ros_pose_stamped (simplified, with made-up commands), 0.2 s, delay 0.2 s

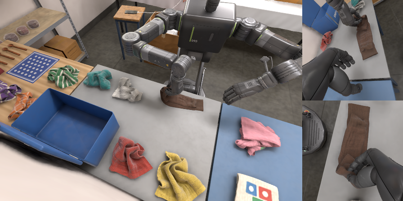R 442 -132 866, -33 -58 -74, 37 64 -67, 1, tips 15 38 124, 21 55 125, 4 55 126, -13 49 122, -27 50 109. L 478 190 927, 0 0 -100, -26 97 0, 55, tips 14 -12 125, 21 -82 125, 4 -82 126, -13 -82 122, -28 -85 109. Base. Camera 964 -108 1514, -53 -14 -84, -25 97 0
right_pose: {position: {x: 0.4424, y: -0.1324, z: 0.8657}, orientation: {x: -0.242, y: -0.902, z: 0.347, w: 0.091}}
right_gripper: {position: 0.0013}
right_thumb: {thumb_x: 0.0147, thumb_y: 0.0385, thumb_z: 0.1243}
right_index: {index_x: 0.0209, index_y: 0.0547, index_z: 0.1254}
right_middle: {middle_x: 0.0036, middle_y: 0.0547, middle_z: 0.1258}
right_ring: {ring_x: -0.0126, ring_y: 0.0488, ring_z: 0.1219}
right_little: {little_x: -0.0273, little_y: 0.0504, little_z: 0.1088}
left_pose: {position: {x: 0.4779, y: 0.1901, z: 0.9266}, orientation: {x: -0.131, y: 0.991, z: 0.000, w: 0.000}}
left_gripper: {position: 0.0552}
left_thumb: {thumb_x: 0.0144, thumb_y: -0.0116, thumb_z: 0.1246}
left_index: {index_x: 0.0212, index_y: -0.0819, index_z: 0.1254}
left_middle: {middle_x: 0.0040, middle_y: -0.0818, middle_z: 0.1255}
left_ring: {ring_x: -0.0125, ring_y: -0.0821, ring_z: 0.1217}
left_little: {little_x: -0.0276, little_y: -0.0846, little_z: 0.1095}
base: {forward: 0.0000, left: 0.0000, turn_left: 0.000}

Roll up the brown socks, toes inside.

right_pose: {position: {x: 0.4371, y: -0.1428, z: 0.8555}, orientation: {x: -0.239, y: -0.891, z: 0.373, w: 0.097}}
right_gripper: {position: 0.0000}
right_thumb: {thumb_x: 0.0157, thumb_y: 0.0475, thumb_z: 0.1213}
right_index: {index_x: 0.0207, index_y: 0.0488, index_z: 0.1235}
right_middle: {middle_x: 0.0039, middle_y: 0.0514, middle_z: 0.1244}
right_ring: {ring_x: -0.0126, ring_y: 0.0495, ring_z: 0.1219}
right_little: {little_x: -0.0272, little_y: 0.0501, little_z: 0.1088}
left_pose: {position: {x: 0.4779, y: 0.1900, z: 0.9266}, orientation: {x: -0.131, y: 0.991, z: 0.001, w: 0.001}}
left_gripper: {position: 0.0554}
left_thumb: {thumb_x: 0.0145, thumb_y: -0.0114, thumb_z: 0.1246}
left_index: {index_x: 0.0212, index_y: -0.0822, index_z: 0.1254}
left_middle: {middle_x: 0.0041, middle_y: -0.0819, middle_z: 0.1255}
left_ring: {ring_x: -0.0125, ring_y: -0.0828, ring_z: 0.1217}
left_little: {little_x: -0.0276, little_y: -0.0846, little_z: 0.1094}
base: {forward: 0.0000, left: -0.0002, turn_left: 0.000}
